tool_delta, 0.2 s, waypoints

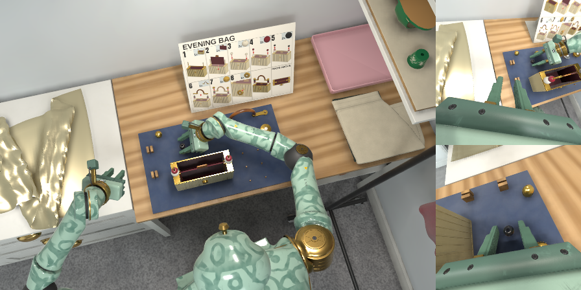R -133 1355 447, -66 74 -11, -16 0 99, 42. L -314 1138 284, 13 78 61, 98 -1 -20, 24. Base. Camera 1386, 0 95 31, 100 0 0

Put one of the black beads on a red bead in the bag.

R500500500499500501460 L500500501500500501500 B500500500
